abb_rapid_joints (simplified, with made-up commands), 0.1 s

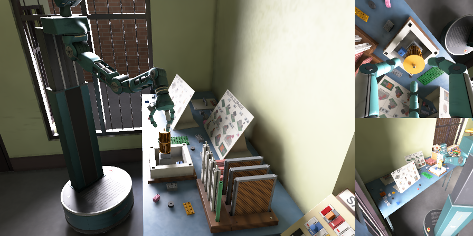R joints -6 58 59 -22 -84 -149, 697 18 1012, 1 0 -100, -87 50 -1, 70, tips 0 -43 152, 37 22 152, -38 22 153. Torso joints 667. Base. Camera 1382 -765 1565, -55 71 -44, 79 61 -1
MoveAbsJ [-5.6,58.3,59.4,-22.3,-83.6,-148.7], v10, fine, tool0;
g_MoveTo 69.8;
Set_thumb [0.0,-42.8,152.0];
Set_index [37.5,21.6,151.9];
Set_middle [-37.7,21.7,152.8];
Set_torso [666.8];
Set_base [0.0,0.0,0.0];

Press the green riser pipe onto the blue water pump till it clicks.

MoveAbsJ [-5.6,58.4,59.5,-22.3,-83.9,-148.8], v10, fine, tool0;
Set_thumb [0.0,-42.4,151.9];
Set_index [37.3,21.8,152.0];
Set_middle [-37.8,21.2,152.9];
